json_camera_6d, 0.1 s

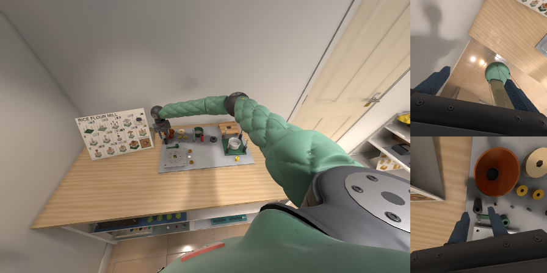R -300 -3 1010, -1 71 71, 87 -34 35, 38. L -727 20 225, -1 71 71, 90 -31 32, 110. Base. Head -26 45. Camera 811, 1 -71 -71
{"right": {"position": [-0.300, -0.003, 1.010], "rotation": [-0.485, -0.620, 0.616, 0.874, -0.337, 0.350], "gripper": 0.038}, "left": {"position": [-0.727, 0.020, 0.225], "rotation": [-0.441, -0.636, 0.633, 0.898, -0.308, 0.316], "gripper": 0.110}, "base": [0.000, 0.000, 0.000], "head": [-0.457, 0.779]}

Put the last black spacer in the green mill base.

{"right": {"position": [-0.302, 0.008, 1.021], "rotation": [-0.486, -0.620, 0.616, 0.874, -0.337, 0.350], "gripper": 0.038}, "left": {"position": [-0.729, 0.020, 0.226], "rotation": [-0.441, -0.636, 0.633, 0.897, -0.308, 0.316], "gripper": 0.110}, "base": [0.000, 0.000, 0.000], "head": [-0.456, 0.779]}
